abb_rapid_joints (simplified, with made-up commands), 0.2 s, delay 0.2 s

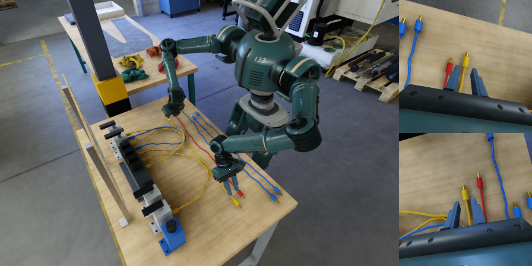R joints 85 40 -112 107 -111 96 -19, 408 -261 62, 0 -50 -87, -100 -2 1, 25. L joints 95 41 -125 105 -108 86 -23, 428 305 61, 1 50 -87, 100 -2 0, 25. Torso joints 473. Base. Camera 796 648 870, -38 -60 -70, -83 55 -2
T_ROB_R: MoveAbsJ [85.4,39.5,-111.7,107.4,-110.7,96.0,-18.9], v10, fine, tool0;
T_ROB_R: g_MoveTo 24.5;
T_ROB_L: MoveAbsJ [95.4,41.2,-125.1,104.7,-107.9,85.7,-23.3], v10, fine, tool0;
T_ROB_L: g_MoveTo 24.5;
Set_torso [472.9];
Set_base [0.0,0.0,0.0];

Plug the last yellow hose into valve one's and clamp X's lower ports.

T_ROB_R: MoveAbsJ [83.6,40.1,-114.5,104.8,-113.1,92.0,-19.5], v150, fine, tool0;
T_ROB_L: MoveAbsJ [90.9,42.5,-124.6,102.1,-111.9,83.6,-23.7], v150, fine, tool0;
Set_base [-0.2,0.0,0.0];
